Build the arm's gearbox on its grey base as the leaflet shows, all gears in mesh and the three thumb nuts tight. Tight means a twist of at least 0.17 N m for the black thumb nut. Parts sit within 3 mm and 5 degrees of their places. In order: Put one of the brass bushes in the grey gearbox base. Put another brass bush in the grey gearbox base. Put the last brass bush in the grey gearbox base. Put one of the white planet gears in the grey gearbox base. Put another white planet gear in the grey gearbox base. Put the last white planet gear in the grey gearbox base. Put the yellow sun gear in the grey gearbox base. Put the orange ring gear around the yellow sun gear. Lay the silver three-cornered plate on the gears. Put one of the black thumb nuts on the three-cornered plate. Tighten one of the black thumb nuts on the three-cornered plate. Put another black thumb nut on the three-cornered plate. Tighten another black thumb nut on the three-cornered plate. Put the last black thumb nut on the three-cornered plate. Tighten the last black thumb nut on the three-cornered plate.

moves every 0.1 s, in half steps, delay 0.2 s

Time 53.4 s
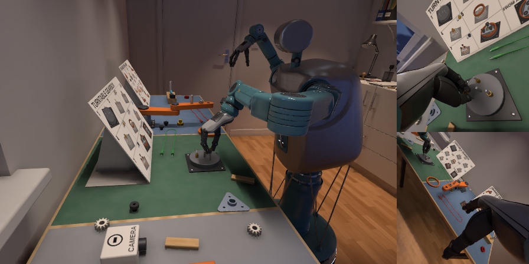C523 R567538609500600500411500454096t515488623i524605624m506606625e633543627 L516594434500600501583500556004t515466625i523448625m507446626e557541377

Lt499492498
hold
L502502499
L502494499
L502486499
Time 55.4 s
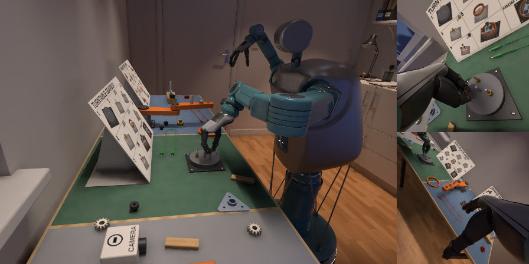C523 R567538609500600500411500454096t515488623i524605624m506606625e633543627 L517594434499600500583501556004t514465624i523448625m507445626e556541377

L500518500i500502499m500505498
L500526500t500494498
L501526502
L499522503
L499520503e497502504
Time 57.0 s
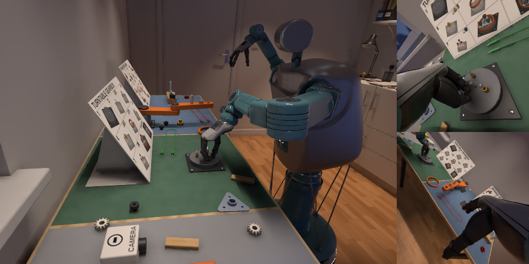C523 R567538609500600500411500454096t515488623i524605624m506606625e634543627 L517601433500600500583500556006t515466624i524447625m507443626e556544377

L500500500t500508500i500489500m500489499
Lt501506500i500489500m500489498
Lt501503500m500493499
Lm500499500
Lm500502500
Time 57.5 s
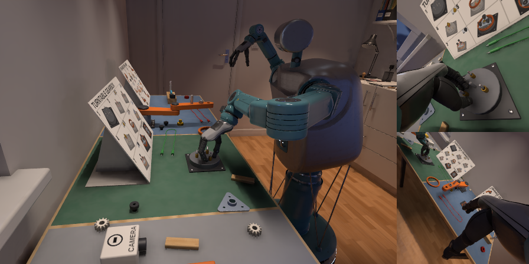C523 R567538609500600500411500454096t515488623i524605624m506606625e634543627 L517601433500600500583500556024t515473624i524436625m507432625e556544377

Lm500502500
L500494500
L500484500
L500468500
L500450500
L500434500
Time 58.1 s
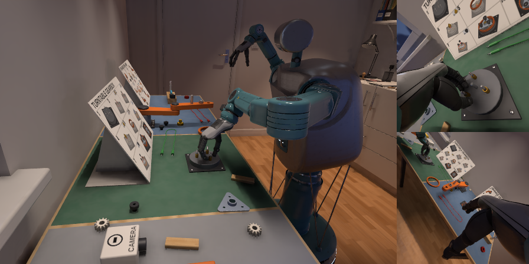C523 R567538609500600500411500454096t515488623i524605624m506606625e634543627 L517599433500600500583500556024t515473624i524434625m507433625e556543377

L500424500
L500438500
L500468500
hold
hold
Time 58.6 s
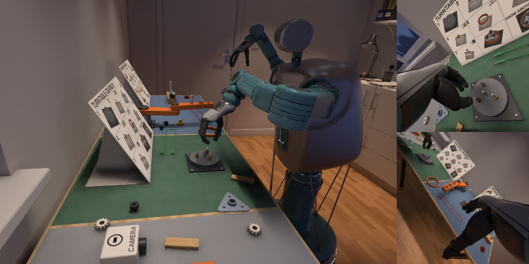C523 R567538609500600500411500454096t515488623i524605624m506606625e634543627 L517583433499600500583501556024t515473624i524434625m507433625e557536377

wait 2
B501501501
B505501509
B513501523
B523501539
B531501552
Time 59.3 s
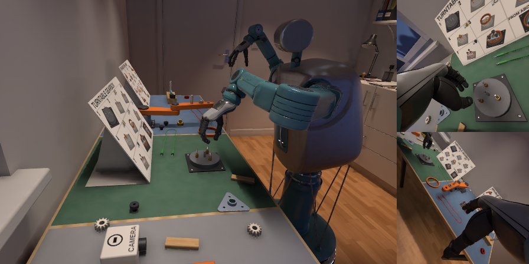C523 R564538607499600500412500452096t515488623i524605624m506606625e632543626 L517583431499600500582501558024t515473624i524434625m507433625e558536376

B537502562
B540503567
B540503569
L500500500 B538503566
B534503558
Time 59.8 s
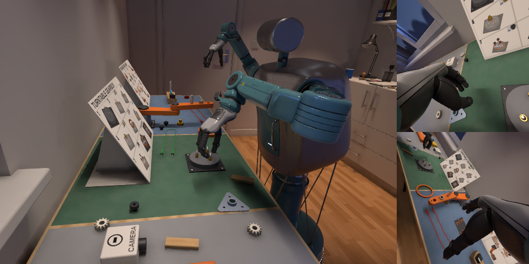C523 R522538586500600500425500434096t515488623i524605624m506606625e588543621 L514583404499600500567500574024t515473624i524434625m507433625e566536361

B527502547
B519501533
B510500517
hold
hold
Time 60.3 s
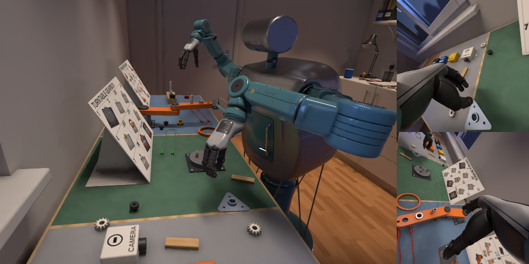C523 R492538562500600500438500422096t515488623i524605624m506606625e545543605 L517583381500600500553500585024t515473624i524434625m507433625e577536346

hold
hold
hold
hold
R495502498500502500500i500498501
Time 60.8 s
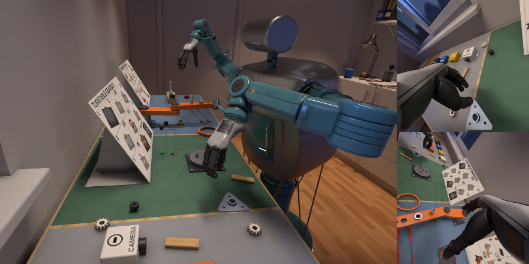C523 R492538562500600500438500422096t515488623i524605624m506606625e546543605 L517583382500600500553500585024t515473624i524434625m507433625e577536346

R467518493500516500500t500505501i500491501m500494500
R437534485500530500500t500511501i500486501m500488500
R421542482500536500500t500512501i500488500m500488500
R418542479500536500500t500513500i500490499m500488500
R418542479500538500500t500512500i500489500m500488500
R419544481501538502500t500512500i500488500m500488500
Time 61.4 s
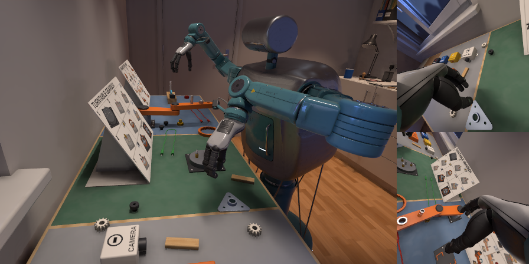C523 R481544560500600500425500433081t515498624i524592626m506596625e543542605 L517583382500600500553500585024t515473624i524434625m507433625e577536346

R419544481499538503500t500512500i500494500m500488500
R419542481499538503500t500509500i500495500m500495500
R418542479501538502500t500503500i500497500m500495500
R418544479501538502500t500502500i500497500
R418544479499538503500t500504500i500497500m500496500
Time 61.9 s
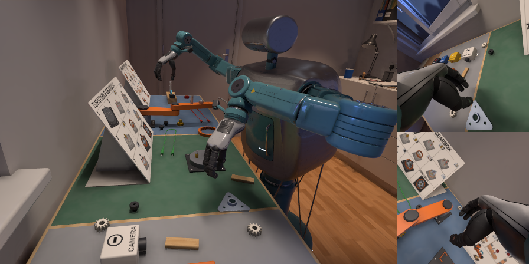C523 R460555555501600500407501462048t515515624i524579625m506579625e533540603 L517583382500600500553501585024t515473624i524434625m507433625e577536346

R419542481499538503500t500501500i500499500m500499500
R419542481501540502500t500504500i500498500m500497500
R419544481501540502500t500499500i500501500m500501500
R418544479501538502500m500501500e434514455
R418544479500538500500i500501500
